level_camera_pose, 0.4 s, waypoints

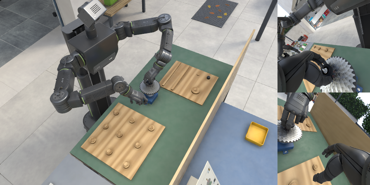R -49 1048 768, 0 100 0, 100 0 -4, 60, tips 12 3 105, 20 76 105, 5 76 105, -8 34 55, -18 33 50. L 25 1084 958, 1 100 0, 86 -1 51, 33, tips 13 -17 104, 20 -63 105, 5 -63 105, -8 -35 47, -18 -35 43. Base. Camera 1259, -3 78 63, 100 4 0
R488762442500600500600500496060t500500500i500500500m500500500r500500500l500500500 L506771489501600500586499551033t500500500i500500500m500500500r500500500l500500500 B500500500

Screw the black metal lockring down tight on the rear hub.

R488762442500600500600500497059t500501500r500500499l499500500 L506771489498600500598502521019t501490498i499507499m500508498
